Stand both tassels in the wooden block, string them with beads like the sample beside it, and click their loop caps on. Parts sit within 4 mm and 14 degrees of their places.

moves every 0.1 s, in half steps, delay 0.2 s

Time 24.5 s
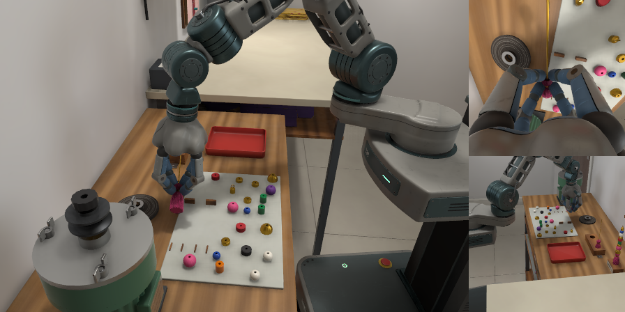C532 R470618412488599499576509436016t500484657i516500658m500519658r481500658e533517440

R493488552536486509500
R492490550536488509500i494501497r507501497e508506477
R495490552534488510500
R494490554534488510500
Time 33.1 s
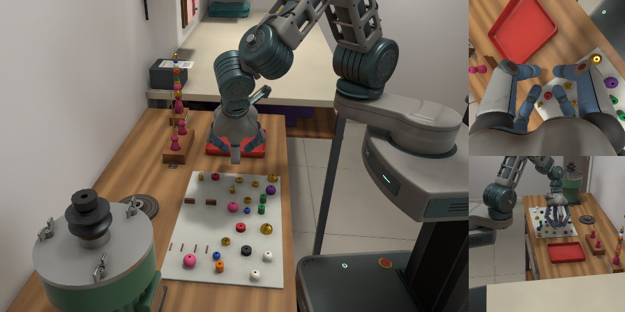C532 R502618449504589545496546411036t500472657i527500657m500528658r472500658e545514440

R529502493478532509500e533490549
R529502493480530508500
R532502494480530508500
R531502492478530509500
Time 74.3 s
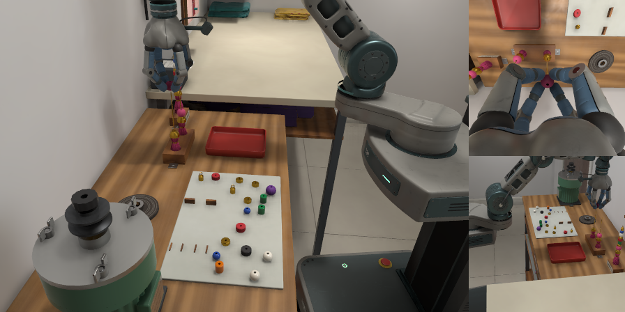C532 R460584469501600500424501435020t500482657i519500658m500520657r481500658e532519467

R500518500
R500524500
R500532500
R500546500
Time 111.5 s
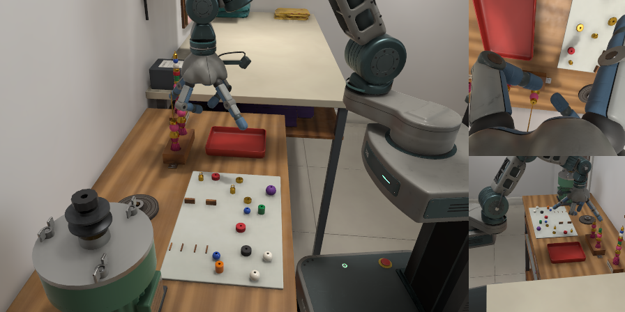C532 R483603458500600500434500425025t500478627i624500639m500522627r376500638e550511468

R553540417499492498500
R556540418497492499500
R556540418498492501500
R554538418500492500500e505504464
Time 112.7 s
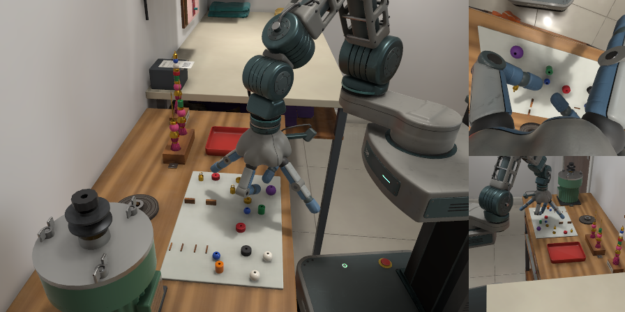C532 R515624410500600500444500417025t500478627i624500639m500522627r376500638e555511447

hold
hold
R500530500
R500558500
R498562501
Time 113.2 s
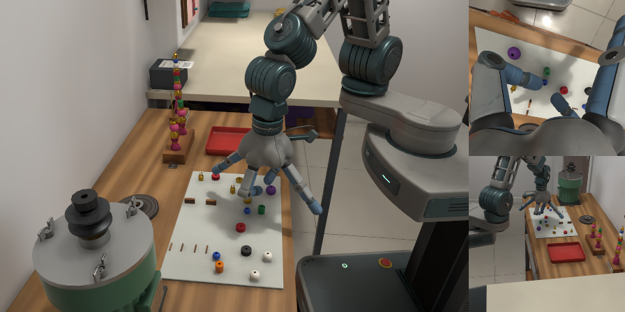C532 R515624410500600500444500417025t500478627i624500639m500522627r376500638e555511447

R498546501
R500530500
R500520500
R500510500
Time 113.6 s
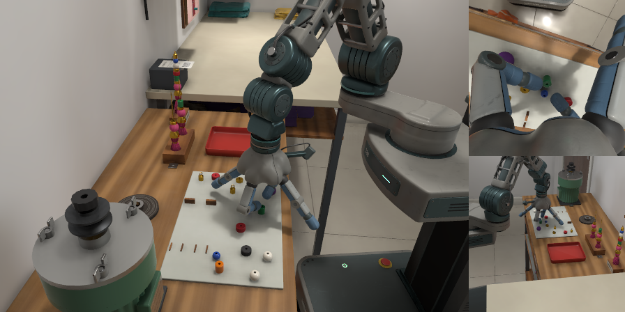C532 R515635410500600500444500417025t500478627i624500639m500522627r376500638e550516442

hold
hold
hold
Rt500505500m500495500
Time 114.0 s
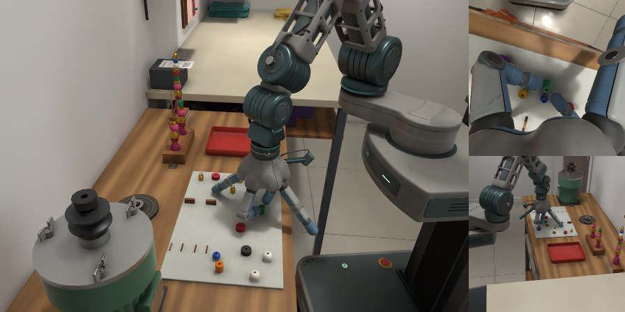C532 R515638410500600500444500417025t500478627i624500639m500522627r376500638e548517441

hold
Rt500505500
Rt500505500m500495500
Rt500505500m500495500
Rt500505500m500495500
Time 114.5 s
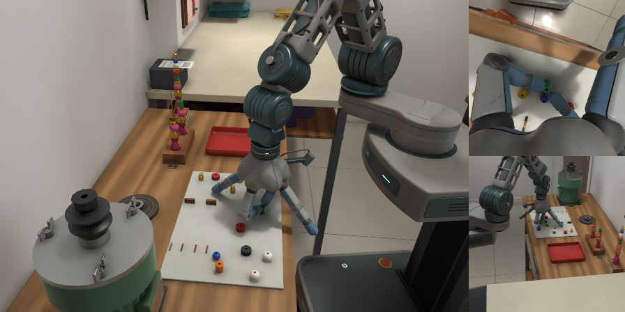C532 R515638410500600500444500417016t500483627i624500639m500518627r376500638e549517441

Rt500501500m500500501
Rt500500499i499500501m500499498r502500502
Ri496500503m500498498r506500505
Rt500501499i494500505m500497498r507500506
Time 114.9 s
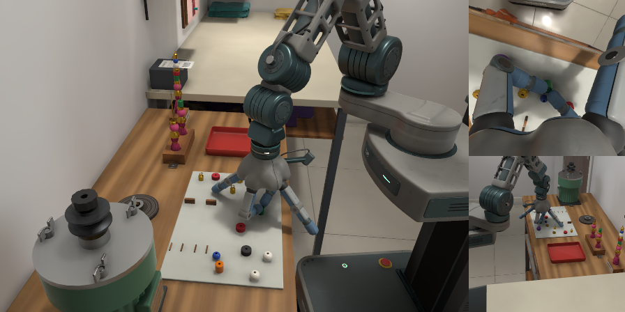C532 R515638410500600500444500417007t500488627i624500639m500514628r376500638e549517441

Ri493500506r507500506
Ri493500505r507500505
R500496500i493500505
R500488500r505500504
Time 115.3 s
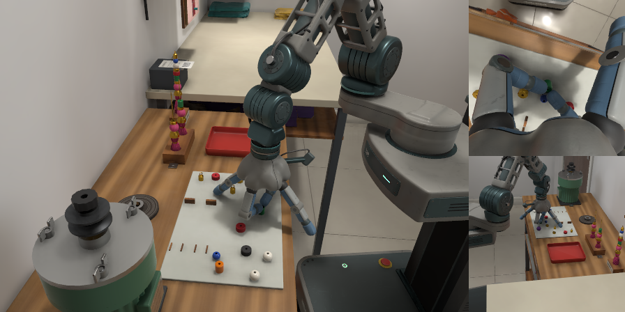C532 R515638410500600500444500417007t500487627i618500643m500513626r381500643e549517441

R500480500i494500504r507500505
R501474502
R497460503500502500500i496500503r502500501
R493442509r502500501
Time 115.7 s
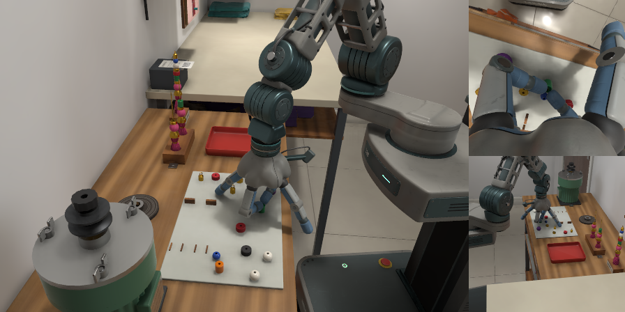C532 R515636410500600500444500417007t500487627i611500648m500513627r387500647e550516442

R483424517500506500500r503500501
R471414531500508500500
R461412541502508499500
R453416549502508499500
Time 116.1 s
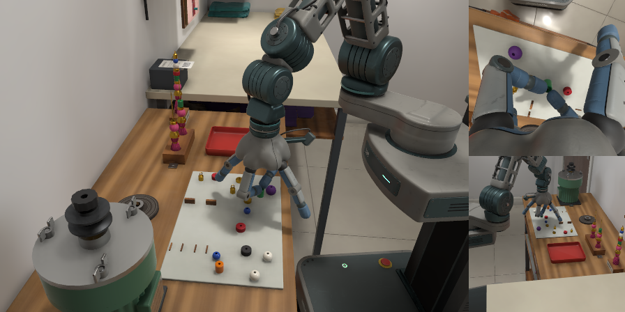C532 R514624412500600500443499418007t500487627i608500651m500513627r391500650e554511447

R448422553499510498500
R446426558499510498500
R443430561502510499500
R439436563502508499500
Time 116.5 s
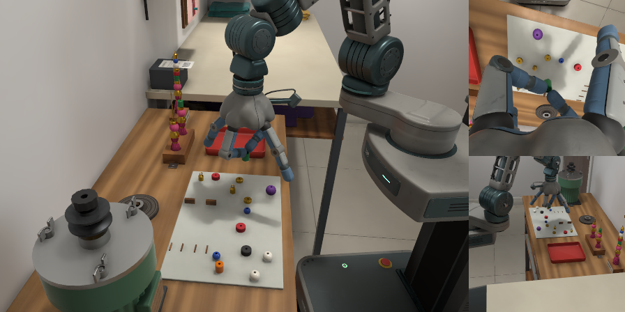C532 R504607421500600499438499422007t500487627i607500651m500513627r393500650e558507456

R436442566500508500500
R435448569500510500500e476512520
R433454570501510502500e469516519
R432460572503510501500
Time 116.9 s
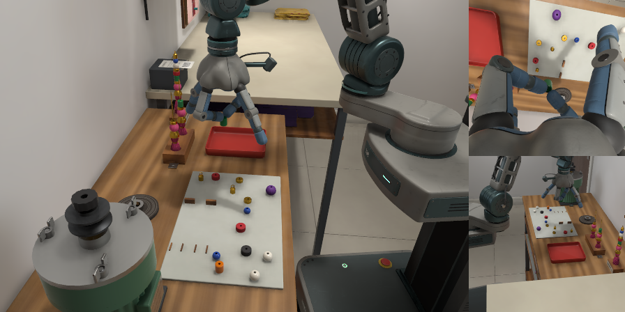C532 R492593435501600499433500426007t500487627i607500651m500513627r393500650e556507461

R429468576500510500500
R427480576500508500500
R428494578501508502500
R430510573501508502500
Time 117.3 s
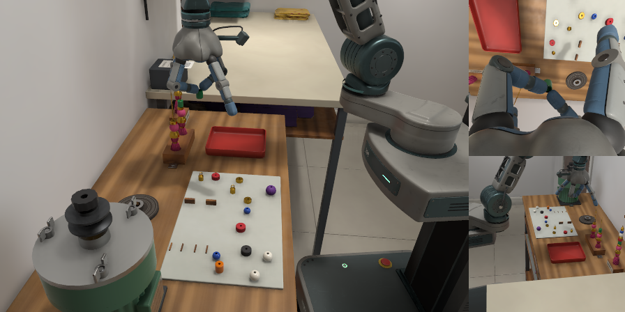C532 R478584450501600499428500431007t500487627i607500651m500513627r393500650e547510464

R440520560501508502500
R456526546
R472520526
R487510511
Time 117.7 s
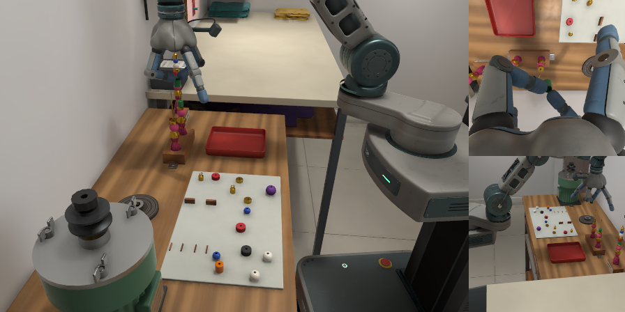C532 R463585465501600499424500435007t500487627i607500651m500513627r393500650e535517468

hold
hold
hold
hold
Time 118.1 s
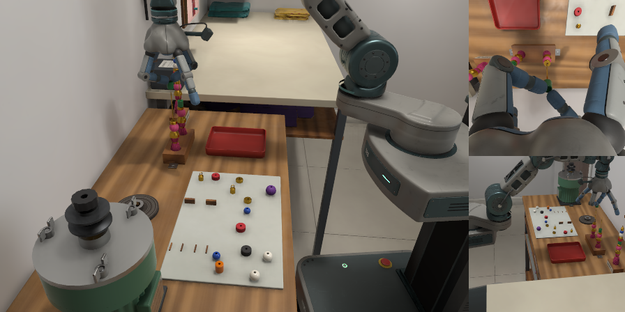C532 R460587469500600499423500436007t500487627i607500651m500513627r393500650e532520469

R500504500
R500508500
R500512500
R500512500
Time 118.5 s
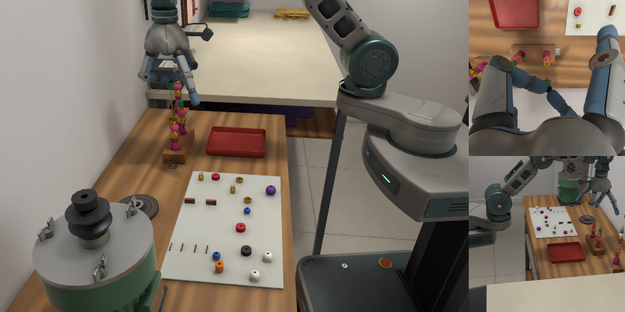C532 R460588469500600499423499436007t500487627i607500651m500513627r393500650e532520469

R500514500
R501518502
R501528502
R500538500
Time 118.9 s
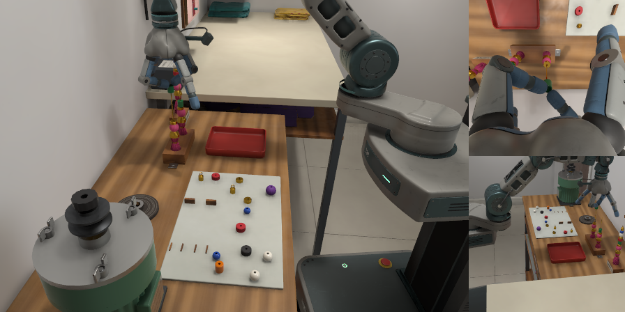C532 R460590469500600499423499436007t500487627i607500651m500513627r393500650e532520469

R499556498
R499568498
R500564500e491522506
R503550501
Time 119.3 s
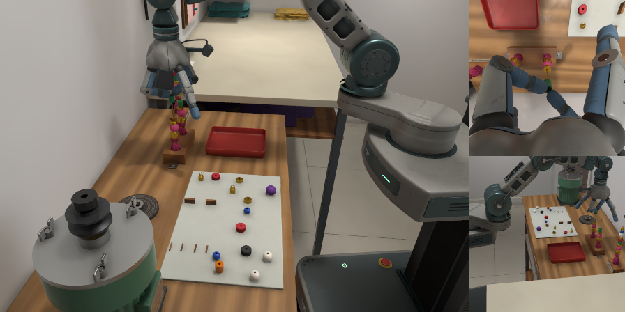C532 R460598469500600499423500436007t500487627i607500651m500513627r393500650e531522469

R503528501500500500500
hold
hold
hold
